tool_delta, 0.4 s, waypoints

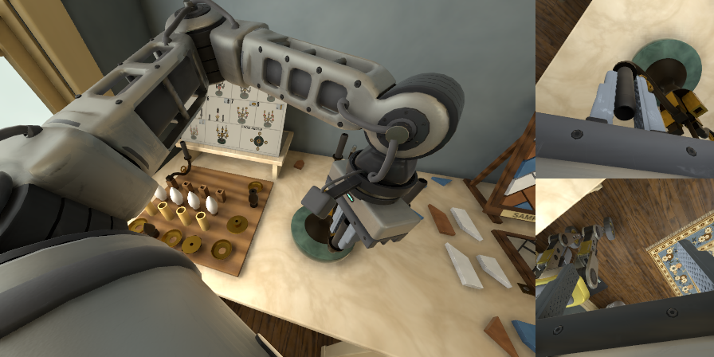R 439 69 -145, 0 100 0, 80 0 -60, 110. L 126 279 154, -1 100 1, -22 -1 98, 19. Base. Head 36 44. Camera 510, 0 69 72, 100 0 0

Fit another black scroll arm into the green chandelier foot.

R500500500 L500501500500500500517
